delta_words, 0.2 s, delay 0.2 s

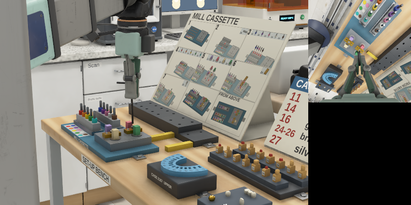R -50 264 1100, -2 100 0, 32 0 95, 3. Camera 390, 0 25 97, 100 1 0

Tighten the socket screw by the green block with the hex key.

R down 6 near 1 ccw 42 close 3
